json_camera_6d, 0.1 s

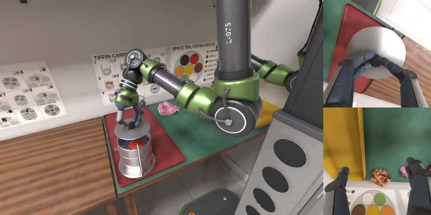R 367 -152 904, -3 77 64, -83 33 -44, 126, tips 0 -75 146, 12 74 147, -12 74 147. L -118 66 591, 4 86 50, -68 39 -62, 14, tips 0 16 145, 12 -15 146, -12 -15 146. Base. Camera 570, -4 -86 -50
{"right": {"position": [0.367, -0.152, 0.904], "rotation": [0.551, 0.543, -0.634, -0.834, 0.330, -0.442], "gripper": 0.126, "thumb": [0.000, -0.075, 0.146], "index": [0.012, 0.074, 0.147], "middle": [-0.012, 0.074, 0.147]}, "left": {"position": [-0.118, 0.066, 0.591], "rotation": [0.735, 0.316, -0.600, -0.677, 0.391, -0.623], "gripper": 0.014, "thumb": [0.000, 0.016, 0.145], "index": [0.012, -0.015, 0.146], "middle": [-0.012, -0.015, 0.146]}, "base": [0.000, 0.000, 0.000]}

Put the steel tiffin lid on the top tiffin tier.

{"right": {"position": [0.367, -0.152, 0.904], "rotation": [0.551, 0.542, -0.634, -0.834, 0.331, -0.441], "gripper": 0.126, "thumb": [0.000, -0.075, 0.146], "index": [0.012, 0.074, 0.147], "middle": [-0.012, 0.074, 0.147]}, "left": {"position": [-0.118, 0.073, 0.593], "rotation": [0.735, 0.316, -0.600, -0.677, 0.391, -0.623], "gripper": 0.000, "thumb": [0.000, 0.001, 0.138], "index": [0.012, -0.003, 0.142], "middle": [-0.012, -0.003, 0.141]}, "base": [0.000, 0.000, 0.000]}
